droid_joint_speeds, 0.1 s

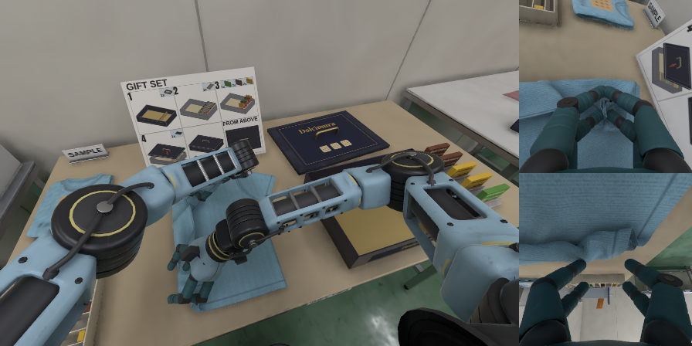R joints 71 34 -97 121 -112 40 90, 330 90 53, 0 70 -72, -100 1 1, 51, tips 18 -33 131, 19 33 131, -19 33 131, -19 -33 131. L joints 85 -19 -119 38 -113 94 55, 587 46 57, 35 65 -67, 93 -22 28, 0, tips 19 3 130, 19 -5 132, -19 -9 128, -19 8 128. Torso joints 652. Base. Head -17 46. Camera 131 -25 552, 66 -21 -72, -30 -95 0

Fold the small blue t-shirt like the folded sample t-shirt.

[0.26, 0.27, -0.06, 0.23, 0.26, -0.04, -0.08, 0.54, 0.000, 0.000, 0.000, 0.000, 0.000, 0.000, 0.000, 0.000, 0.000, 0.000, 0.000, 0.000, -0.02, -0.01, -0.01, -0.03, -0.01, -0.01, 0.00, 1.00, 0.000, 0.000, 0.000, 0.000, 0.000, 0.000, 0.000, 0.000, 0.000, 0.000, 0.000, 0.000, 0.009, 0.000, 0.000, 0.00, 0.00, 0.00]
